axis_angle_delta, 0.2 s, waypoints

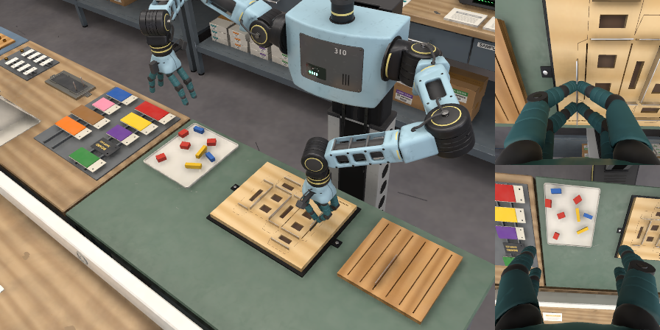R 379 -378 295, 0 0 -100, 0 100 0, 112, tips 19 -66 131, 19 66 131, -19 66 131, -19 -66 131. L 399 129 69, -5 2 -100, -8 -100 -1, 0, tips 18 5 130, 19 -7 130, -19 -6 131, -19 5 130. Base. Camera 1202 594 1124, -55 -48 -68, -58 81 -10

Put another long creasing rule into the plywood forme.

right position: 0.0 0.0 0.0; rotation: 0.42 -0.90 0.07 0.1
left position: 0.6 -6.0 0.1; rotation: -0.94 0.32 -0.07 0.7; thumb: 0.0 -2.2 -1.4; index: 0.0 3.1 -2.2; middle: 0.0 3.3 -2.4; ring: 0.0 -3.1 -2.3
